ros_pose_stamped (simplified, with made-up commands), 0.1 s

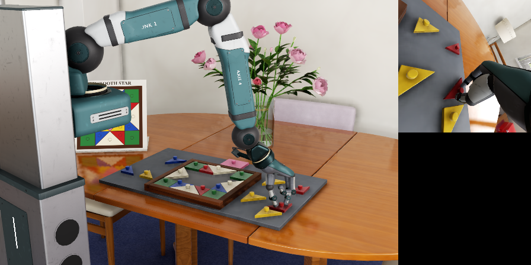R 486 -322 738, -8 -12 -99, 89 -45 -1, 7, tips 15 30 124, 15 63 126, 6 43 74. Base. Camera -628 -1034 1338, 70 65 -29, 68 -73 -1
pose: {position: {x: 0.4856, y: -0.3218, z: 0.7377}, orientation: {x: 0.848, y: 0.524, z: -0.066, w: 0.033}}
gripper: {position: 0.0074}
thumb: {thumb_x: 0.0149, thumb_y: 0.0304, thumb_z: 0.1245}
index: {index_x: 0.0154, index_y: 0.0625, index_z: 0.1260}
middle: {middle_x: 0.0058, middle_y: 0.0430, middle_z: 0.0744}
base: {forward: 0.0000, left: 0.0000, turn_left: 0.000}

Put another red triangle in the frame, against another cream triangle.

pose: {position: {x: 0.4862, y: -0.3219, z: 0.7370}, orientation: {x: 0.849, y: 0.524, z: -0.066, w: 0.034}}
gripper: {position: 0.0005}
thumb: {thumb_x: 0.0149, thumb_y: 0.0353, thumb_z: 0.1245}
index: {index_x: 0.0159, index_y: 0.0557, index_z: 0.1259}
middle: {middle_x: 0.0057, middle_y: 0.0431, middle_z: 0.0746}
base: {forward: 0.0003, left: 0.0000, turn_left: 0.000}
